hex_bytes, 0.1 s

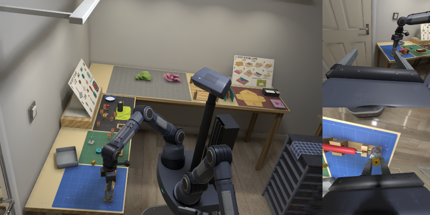R -130 1173 1073, 0 100 0, 28 0 -96, 24. L 198 1028 780, -97 7 25, 25 4 97, 110. Base. Camera 1285, 6 53 85, 99 -12 0

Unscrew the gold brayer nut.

8008008007FF800551FFD800800800800800800000800800800
